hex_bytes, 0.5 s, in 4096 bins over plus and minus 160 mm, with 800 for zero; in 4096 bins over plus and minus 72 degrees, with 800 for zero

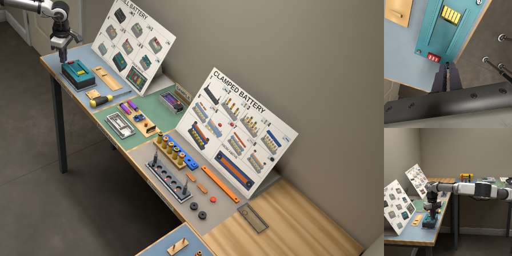R -382 1029 1394, 0 100 0, -19 0 -98, 8. Base. Camera 1111, 12 69 72, 99 -17 0

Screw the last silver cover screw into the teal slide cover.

8037E98C2800800800FFF800800800
